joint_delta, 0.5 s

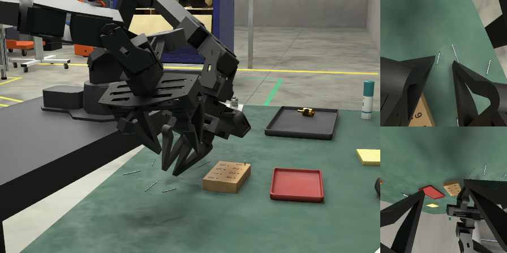R joints 42 37 63 16 52 -50, 492 -21 935, 21 48 -85, -98 12 -17, 66. L joints 34 41 73 34 68 82, 432 88 856, -26 -45 -85, -88 48 1, 30. Camera 820 -691 1162, -40 88 -26, 91 41 -1

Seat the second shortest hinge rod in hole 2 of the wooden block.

L500509494500500500497
